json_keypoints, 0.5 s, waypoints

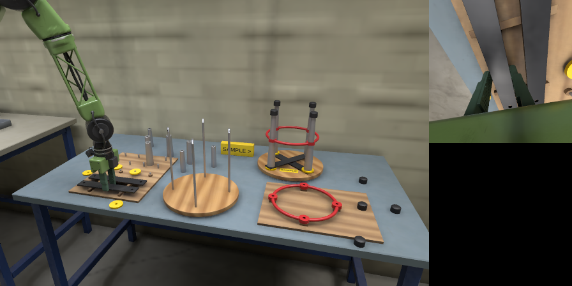R 762 130 14, 0 -1 -100, 49 87 -1, 35. Base. Camera 917 -926 584, 22 90 -37, 97 -25 -2
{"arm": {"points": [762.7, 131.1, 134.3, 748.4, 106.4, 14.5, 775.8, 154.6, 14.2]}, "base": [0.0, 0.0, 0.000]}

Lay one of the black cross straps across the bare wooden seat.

{"arm": {"points": [803.6, 115.4, 281.6, 795.5, 108.5, 161.6, 810.8, 121.4, 161.5]}, "base": [0.1, 0.1, 0.000]}
